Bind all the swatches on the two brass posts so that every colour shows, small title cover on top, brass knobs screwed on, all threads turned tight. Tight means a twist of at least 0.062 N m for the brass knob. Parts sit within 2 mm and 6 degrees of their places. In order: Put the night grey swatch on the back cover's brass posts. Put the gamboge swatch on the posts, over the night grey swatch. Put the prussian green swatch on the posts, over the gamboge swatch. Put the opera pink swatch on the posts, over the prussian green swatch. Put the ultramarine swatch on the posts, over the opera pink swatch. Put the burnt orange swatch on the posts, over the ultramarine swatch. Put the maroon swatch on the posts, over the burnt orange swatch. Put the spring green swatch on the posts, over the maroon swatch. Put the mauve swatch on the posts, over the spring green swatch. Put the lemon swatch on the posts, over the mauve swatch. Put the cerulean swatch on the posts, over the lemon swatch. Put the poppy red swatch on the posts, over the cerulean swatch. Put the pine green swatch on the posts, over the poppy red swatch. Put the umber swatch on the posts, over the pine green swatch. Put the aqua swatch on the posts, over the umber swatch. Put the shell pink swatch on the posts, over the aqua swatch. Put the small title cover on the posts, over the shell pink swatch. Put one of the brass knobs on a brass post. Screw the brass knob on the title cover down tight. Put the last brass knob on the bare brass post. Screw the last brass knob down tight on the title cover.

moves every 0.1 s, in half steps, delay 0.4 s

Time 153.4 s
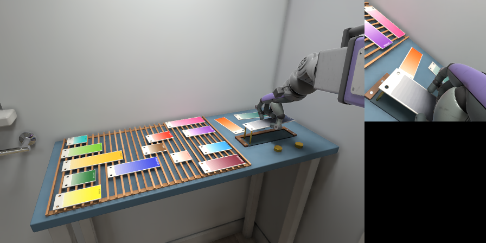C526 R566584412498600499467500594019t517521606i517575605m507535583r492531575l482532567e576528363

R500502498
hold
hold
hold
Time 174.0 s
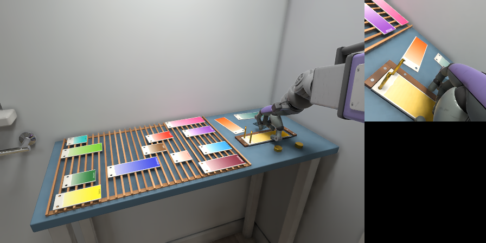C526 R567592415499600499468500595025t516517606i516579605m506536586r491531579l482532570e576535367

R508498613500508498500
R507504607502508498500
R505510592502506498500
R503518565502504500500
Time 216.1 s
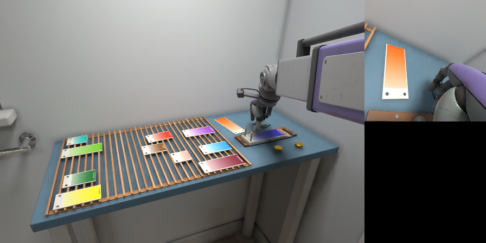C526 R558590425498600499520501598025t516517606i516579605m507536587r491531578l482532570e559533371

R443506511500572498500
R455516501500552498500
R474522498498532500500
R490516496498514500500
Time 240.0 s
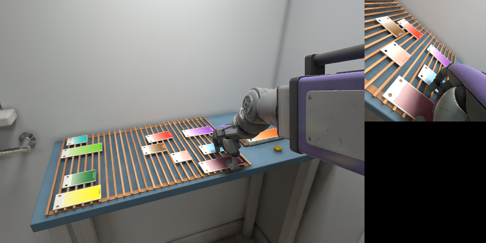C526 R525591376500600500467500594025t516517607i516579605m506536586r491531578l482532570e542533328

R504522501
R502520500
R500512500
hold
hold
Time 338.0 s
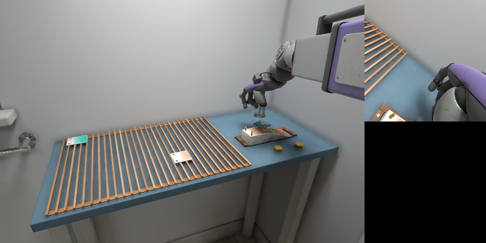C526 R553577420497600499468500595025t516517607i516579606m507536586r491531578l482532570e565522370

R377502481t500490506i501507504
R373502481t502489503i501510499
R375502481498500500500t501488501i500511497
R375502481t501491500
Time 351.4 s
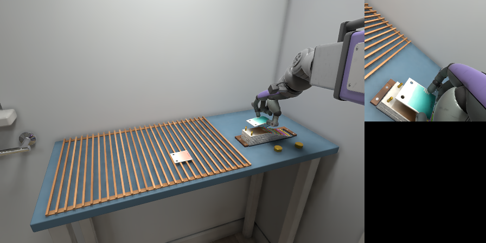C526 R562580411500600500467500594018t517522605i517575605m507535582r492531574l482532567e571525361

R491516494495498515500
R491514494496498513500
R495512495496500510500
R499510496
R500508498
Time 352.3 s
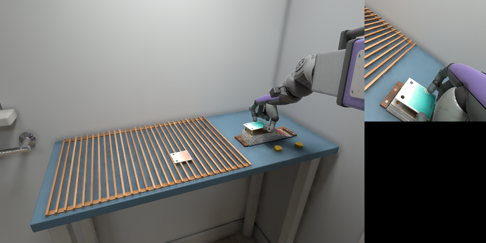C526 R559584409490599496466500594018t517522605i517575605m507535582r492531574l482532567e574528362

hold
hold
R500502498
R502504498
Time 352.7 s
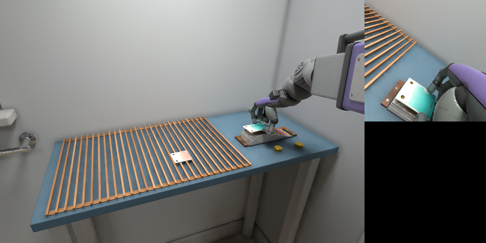C526 R559586409490599496466500594018t517522605i517575605m507535582r492531574l482532567e574530362

R502506498
R500504500
R500504500
R500504500
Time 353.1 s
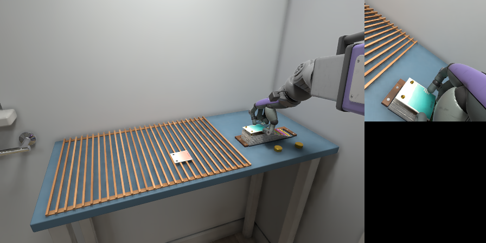C526 R559587409490599496466500594018t517522605i517575605m507535582r492531574l482532567e574531362

hold
hold
hold
Ri500499500r500500499
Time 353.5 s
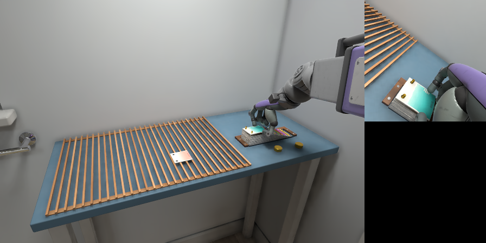C526 R559588409490599496466500594018t517522605i517575605m507535582r492531574l482532567e574532362

Rt500499500i500500499r500500501
Ri500501500r499500500
Ri500501500r500500499
Rt500499501i500501500r500500499
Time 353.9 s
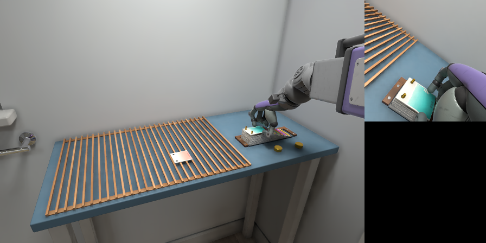C526 R559588409490599496466500594018t517522605i517575605m507535582r492531574l482532567e574532362

Rt499497502i499503500m500500501r500500501l500500501
Rt499496502m500501503r500500502l500500502
Ri500502500m500501504l500501502
Rr500500502l500501502
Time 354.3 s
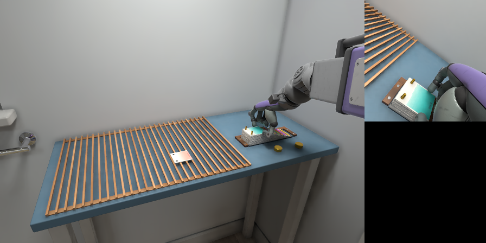C526 R559588409490599496466500594019t517521605i516576605m507535582r492531575l482532567e574532362

Rm500501502l500501502
hold
hold
R495486495i500499500
R483474491500500498500
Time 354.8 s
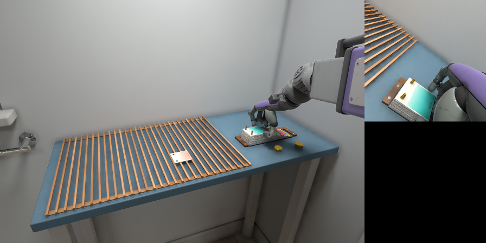C526 R559588409490599496466500594025t516517607i516579605m507536586r492531578l482532569e574532362

R457468481
R430474472503500496500
R409482462503500496500
R398490458503500496500
R394494456501500496500
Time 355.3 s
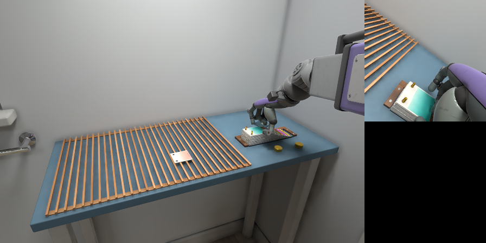C526 R556585408491599496466500594025t516517607i516578605m507536587r492531578l482532570e570529361

R394498456501500496500
R392500455501500494500
R392502455
R392504455503500496500
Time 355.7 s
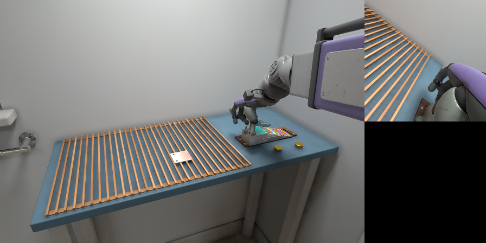C526 R540582401493600498466500594025t516517607i516578605m507536587r492531578l482532570e558527354

R396510456503500496500
R405522460503500496500
R419532466
R447538479500500498500
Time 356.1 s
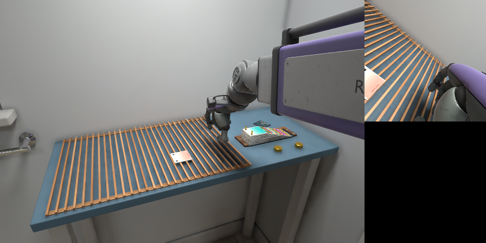C526 R516583392497600499467500594025t516517607i516578605m507536587r492531578l482532570e535526344

R473534489
R492522497
hold
hold
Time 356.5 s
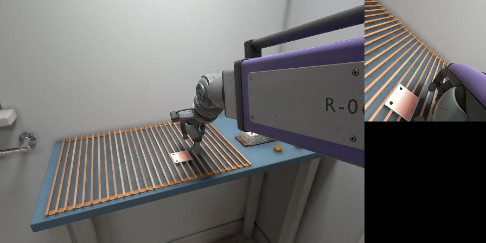C526 R500589385500600500467500594025t516517607i516578605m507536587r492531578l482532570e521531338

hold
hold
hold
R504498499
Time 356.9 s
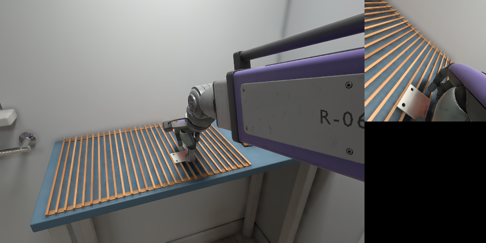C526 R499592385500600500467500594025t516517607i516578605m507536587r492531578l482532570e520533338

hold
hold
R500498500
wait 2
R502508500
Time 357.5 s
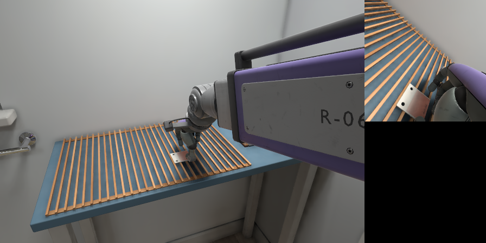C526 R499591385500600500467500594025t516517607i516578605m507536587r492531578l482532570e521533338

R500516500
R500522500
R500520500
R502514498
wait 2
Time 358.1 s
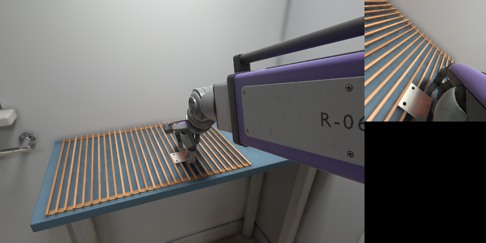C526 R499594385500600500467500594025t516517607i516578605m507536587r492531578l482532570e520535338

hold
Rt501503499i501496500
Rt501504498i501495500
Rt501504498i501495500
Rt500501500i500499500
Rm500499498r500500498l501500499
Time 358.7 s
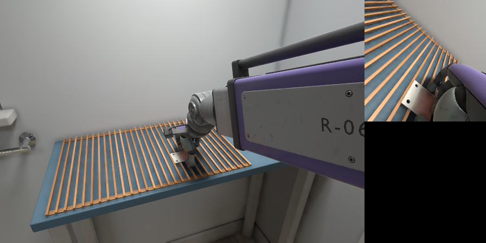C526 R499596385500600500467500594024t516518606i516578605m507536587r492531578l482532570e520537338

Rm500499497r500500497l501499498
Rt500502500i500498500m500499497
Rm500499498r500499497
hold
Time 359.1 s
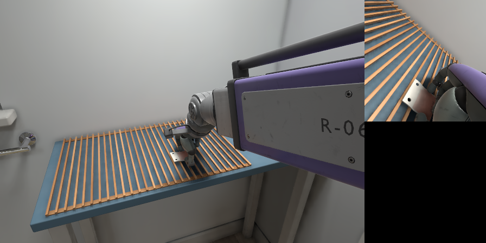C526 R499596385500600500467500594019t517521605i517575605m507536587r492531578l482532570e520537338

hold
R502498500
R502494500
R502482500
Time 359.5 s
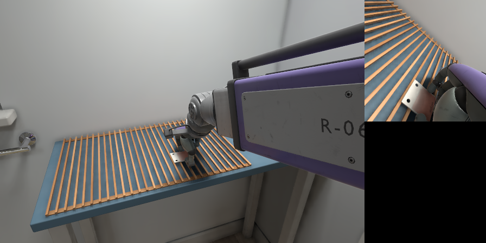C526 R499596385500600500467500594019t517520606i517575605m507535583r492531575l482531568e520537338

R508466503
R527448511
R550438519
R576442529
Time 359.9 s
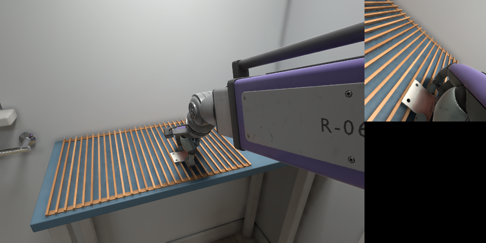C526 R499596385500600500467500594019t517521606i517575605m507534583r492530575l482531567e520537338

R593456536
R604472542
R608482543
R610492543
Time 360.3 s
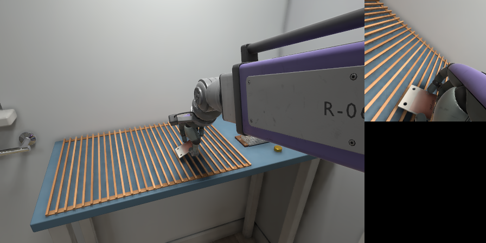C526 R503587387500600500467500594018t517521606i517575605m507534583r492530575l482531567e524529339

R610496543
R608498543
R608498543
R603500542
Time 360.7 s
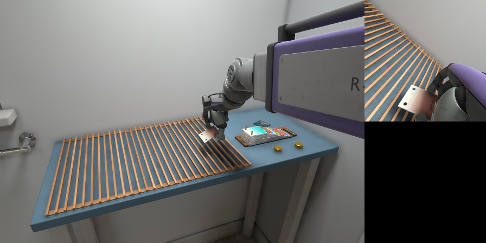C526 R525580396500600500466500594018t517521606i517575605m507534583r492530575l482531567e544524348

R593500536
R572500528
R550498519
R525498508
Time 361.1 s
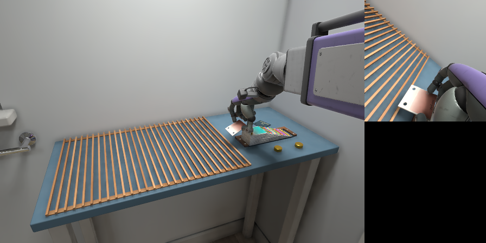C526 R544580403500600500466500594018t517521606i517575605m507534583r492530575l482531567e557524354

hold
hold
hold
hold
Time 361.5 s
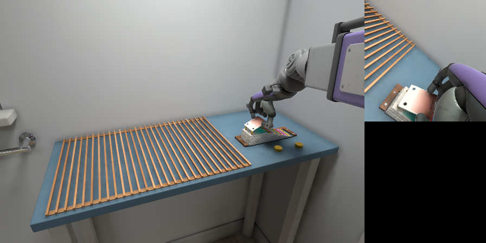C526 R559580410500600500466500594018t517521606i517575605m507534583r492530575l482531567e569525360

hold
hold
R498500500
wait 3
R500502498496500513500
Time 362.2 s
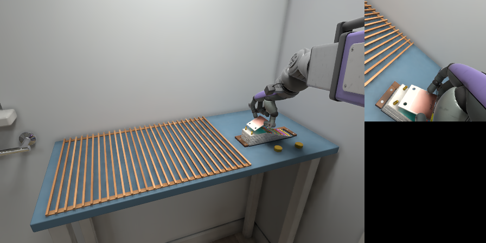C526 R559580410500600500467500594018t517521606i517575605m507534583r492530575l482531567e569525360

R500504498492498525500
R500506498488498533500
R500508498488498535500
R500508498486498536500
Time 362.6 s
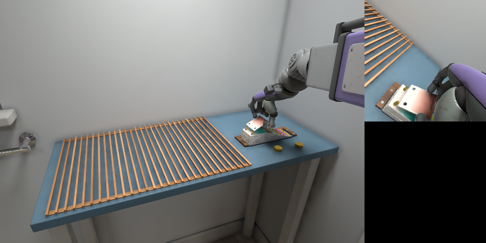C526 R559580410500600500467500594018t517521606i517575605m507534583r492530575l482531567e569525360

R498508500486498536500
R498506500488498535500
R498508500489498531500
R500508498492498521500
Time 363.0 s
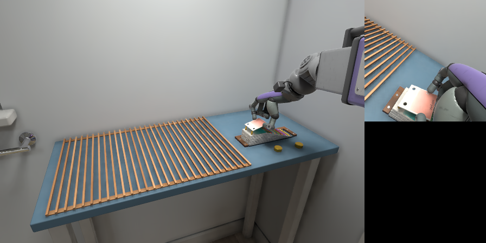C526 R558582409479597492466500594018t517521606i517575605m507534583r492530575l482531567e576527364

R500508498
R500508498
R500508498
R500510500
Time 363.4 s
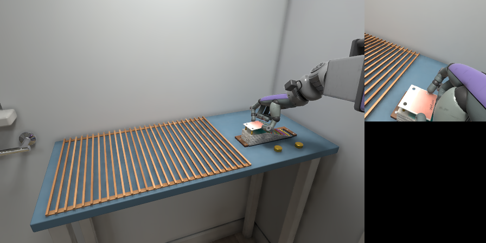C526 R557583409458589484464500593018t517521606i517575605m507534583r492530575l482531567e585533368

R500510500
hold
R500502498
hold
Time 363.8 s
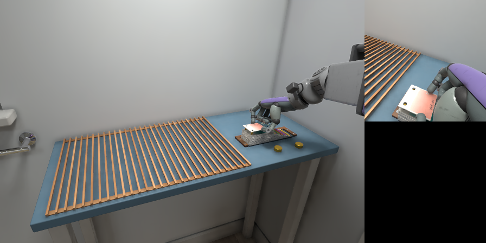C526 R557585409456588483464500593018t517521606i517575605m507534583r492530575l482531567e586536369

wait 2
R500500498
R500504498
R500506500
R500504500
R500502500
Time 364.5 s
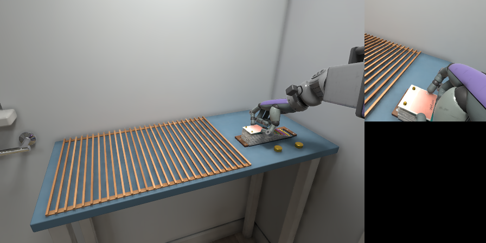C526 R557587409456588483464500593018t517521606i517575605m507534583r492530575l482531567e586537369

hold
hold
Rm500500499l501500500
Rt500501500i500499500l501500500
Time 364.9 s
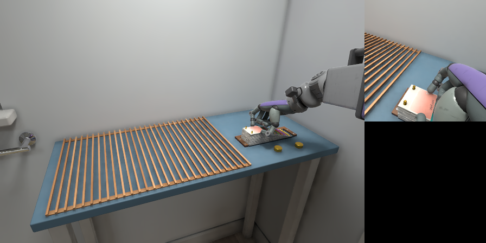C526 R557588409456588483464500593018t517521606i517575605m507534583r492530575l482531567e586538369

Rt500499500i500501500m500500501r500500501l500500501
Rm500500501r500500501l500500501
Rt500499501i500502500r500500499
Rt500498501r500500499
Rt499496502i499504500
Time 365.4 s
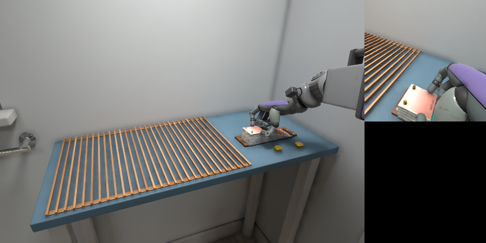C526 R557588409456588483464500593018t517521606i517575605m507534583r492530575l482531567e586538369

Rt499496502
Rt499496502i500502500
Rt498496501
hold
